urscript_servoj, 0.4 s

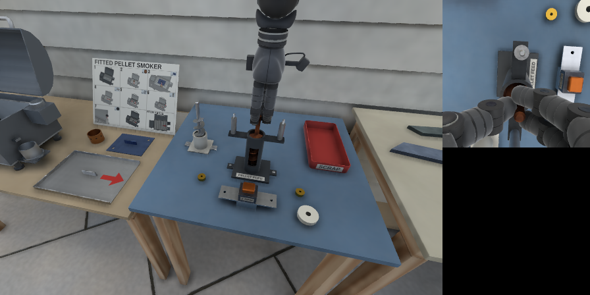R joints 135 10 -111 110 -63 38 1, 613 108 209, 0 0 -100, -99 -16 0, 0, tips 0 -11 176, 15 4 175, -15 13 178. Torso joints 463. Base. Camera 134 30 508, 70 28 -65, 37 -93 0
servoj([2.3627, 0.1793, -1.9290, 1.9121, -1.1083, 0.6604, 0.0115])
rq_move(255)
set_thumb([0.000, -0.011, 0.176])
set_index([0.015, 0.004, 0.175])
set_middle([-0.015, 0.013, 0.178])
set_torso([0.463])
set_base([0.000, 0.000, 0.0000])

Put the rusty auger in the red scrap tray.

servoj([2.4068, 0.1793, -1.9224, 1.8805, -1.1287, 0.7212, -0.0189])
set_thumb([0.000, 0.004, 0.169])
set_index([0.015, -0.004, 0.172])
set_middle([-0.015, -0.004, 0.171])
set_base([0.000, 0.000, -0.0002])
